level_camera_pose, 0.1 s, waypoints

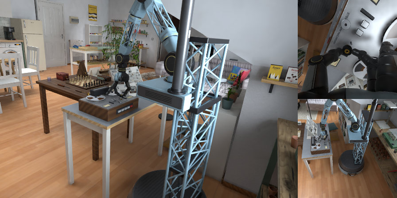R -180 480 1475, 1 100 0, -100 1 9, 27, tips 0 -27 175, 30 106 172, 0 23 177, -30 106 172. Base. Camera 630, 3 33 95, 100 -8 0
R455620619501600500400501509027t500500500i500500500m500500500r500500500 B500500500

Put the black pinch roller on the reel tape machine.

R455621619500600499400500510013t500511496i500502499m500484494r500502499
